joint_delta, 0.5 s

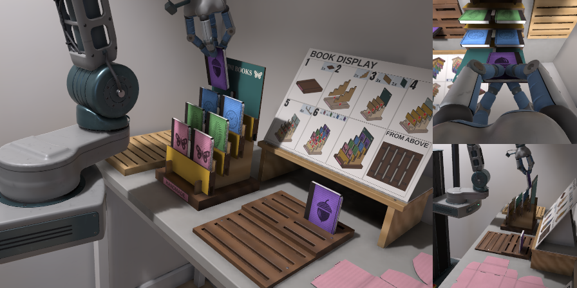R joints -31 13 -21 106 11 75 -47, 506 151 374, 34 5 -94, 56 79 24, 11, tips 0 -14 156, 15 0 157, 0 16 157, -16 0 156. Torso joints 592. Base. Camera 2 -690 492, 50 79 -36, 86 -51 8

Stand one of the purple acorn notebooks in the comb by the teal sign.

R487484525557494410538489t500510494i483500491m500483490r516500491 B500500500
